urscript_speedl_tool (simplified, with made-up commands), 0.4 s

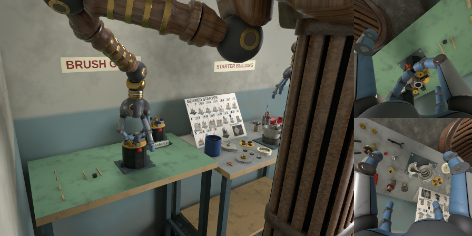R 701 313 1468, 0 100 0, -99 0 -16, 195, tips 0 -110 179, 109 0 179, 0 109 179, -109 0 179. L -167 408 958, -5 100 -3, -73 -6 -68, 11, tips 0 15 163, 121 0 174, 0 -15 163, -121 0 175. Base. Camera 1373, 1 31 95, 100 -3 0

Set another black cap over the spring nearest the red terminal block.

right: speedl(in_tool([0.000, -0.002, 0.001, 0.00, 0.00, 0.00]), a=5)
right: rq_move(0)
right: set_thumb([0.000, 0.000, 0.000])
right: set_index([0.000, 0.000, 0.000])
right: set_middle([0.000, 0.000, 0.000])
right: set_ring([0.000, 0.000, 0.000])
left: speedl(in_tool([-0.058, -0.078, 0.024, -0.02, 0.00, 0.38]), a=5)
left: rq_move(255)
left: set_thumb([0.000, 0.000, 0.000])
left: set_index([0.000, 0.000, 0.000])
left: set_middle([0.000, 0.000, 0.000])
left: set_ring([0.000, 0.000, 0.000])
set_base([0.000, 0.000, 0.002])
